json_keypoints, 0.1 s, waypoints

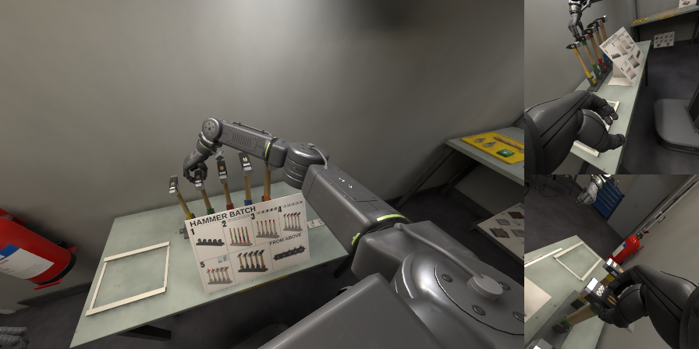R 626 -14 310, -1 2 -100, 15 99 1, 21, tips 13 21 105, 20 55 105, 6 55 105, -8 36 47, -19 36 42. L 341 443 236, -34 -18 -92, -57 82 4, 23, tips 13 -21 105, 20 -58 105, 5 -57 105, -8 -34 55, -18 -33 49. Base. Head -25 44. Camera 128 -33 762, 65 -31 -70, -43 -90 0
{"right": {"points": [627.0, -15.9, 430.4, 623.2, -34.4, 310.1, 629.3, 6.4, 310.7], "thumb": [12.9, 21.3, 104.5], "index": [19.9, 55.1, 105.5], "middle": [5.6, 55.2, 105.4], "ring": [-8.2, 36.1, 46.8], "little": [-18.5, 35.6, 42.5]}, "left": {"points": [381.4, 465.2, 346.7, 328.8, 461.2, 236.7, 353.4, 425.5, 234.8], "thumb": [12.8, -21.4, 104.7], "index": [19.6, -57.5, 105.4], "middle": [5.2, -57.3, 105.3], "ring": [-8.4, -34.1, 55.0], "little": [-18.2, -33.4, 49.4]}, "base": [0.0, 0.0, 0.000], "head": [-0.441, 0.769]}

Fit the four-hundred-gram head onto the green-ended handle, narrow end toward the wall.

{"right": {"points": [627.1, -15.9, 430.8, 623.2, -35.6, 310.5, 629.6, 7.6, 311.2], "thumb": [12.9, 20.6, 104.4], "index": [20.0, 57.2, 105.5], "middle": [5.5, 56.1, 105.3], "ring": [-8.2, 36.3, 46.8], "little": [-18.3, 35.7, 42.4]}, "left": {"points": [381.2, 465.4, 346.7, 328.4, 461.3, 236.8, 353.5, 424.9, 235.0], "thumb": [12.7, -21.5, 104.7], "index": [19.6, -57.7, 105.4], "middle": [5.2, -56.6, 105.2], "ring": [-8.5, -34.3, 54.9], "little": [-18.4, -33.5, 48.0]}, "base": [-0.1, 0.5, 0.000], "head": [-0.437, 0.770]}
